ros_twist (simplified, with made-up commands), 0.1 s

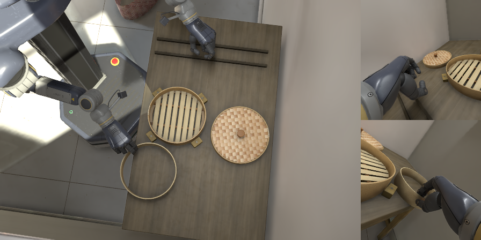R 427 -150 41, 48 -13 -87, 84 -22 50, 1, tips 16 37 124, 24 53 125, 8 53 125, -10 40 59, -21 40 54. L 430 265 137, 37 -35 -86, -93 -7 -37, 12, tips 17 -28 106, 18 -66 108, 6 -44 74, -10 -40 66, -21 -39 59. Base. Camera 707 -196 1463, -14 17 -98, 79 62 -1

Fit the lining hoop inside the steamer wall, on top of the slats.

right_twist: {linear: {x: 0.001, y: -0.001, z: 0.037}, angular: {x: 0.00, y: 0.00, z: 0.00}}
right_gripper: {position: 0.000}
right_thumb: {thumb_x: 0.000, thumb_y: 0.000, thumb_z: 0.000}
right_index: {index_x: 0.000, index_y: 0.000, index_z: 0.000}
right_middle: {middle_x: 0.000, middle_y: 0.000, middle_z: 0.000}
right_ring: {ring_x: 0.000, ring_y: 0.000, ring_z: 0.000}
right_little: {little_x: 0.000, little_y: 0.005, little_z: -0.012}
left_twist: {linear: {x: 0.000, y: 0.000, z: 0.000}, angular: {x: 0.00, y: 0.00, z: 0.00}}
left_gripper: {position: 0.012}
left_thumb: {thumb_x: 0.000, thumb_y: 0.000, thumb_z: 0.000}
left_index: {index_x: 0.000, index_y: 0.000, index_z: 0.000}
left_middle: {middle_x: 0.000, middle_y: 0.000, middle_z: 0.000}
left_ring: {ring_x: 0.000, ring_y: 0.000, ring_z: 0.000}
left_little: {little_x: 0.000, little_y: 0.000, little_z: 0.000}
cmd_vel: {linear: {x: 0.000, y: 0.000}, angular: {z: 0.00}}
